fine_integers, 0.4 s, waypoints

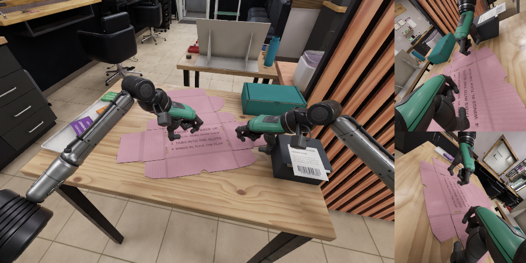R 508 -226 17, 6 6 -100, 67 74 9, 29, tips 16 17 107, 16 77 108, 6 44 74, -10 40 66, -21 39 60. L 555 -20 34, 0 -1 -100, -41 91 -1, 21, tips 16 -22 106, 17 -72 107, 6 -44 74, -10 -40 66, -22 -39 60. Base. Head -6 34. Camera 165 -10 432, 71 -9 -70, -10 -99 2
50819,-22578,1710,11119,29000,1249,2859,1623,1698,10654,1628,7741,10766,624,4371,7437,-997,3996,6638,-2142,3933,5953,55452,-1961,3443,6581,-30711,121,2102,1644,-2173,10620,1677,-7191,10727,636,-4359,7445,-994,-4003,6602,-2156,-3874,5984,0,0,0,-1060,5931

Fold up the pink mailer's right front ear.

50832,-22476,1589,10996,29054,1257,2818,1572,1673,10715,1580,7692,10817,649,4374,7457,-1001,4004,6597,-2107,3930,5948,55504,-1748,631,6601,-30731,209,2141,1615,-2088,10631,1677,-7204,10733,653,-4367,7483,-998,-4011,6640,-2130,-3857,5972,3,11,1,-1056,5931
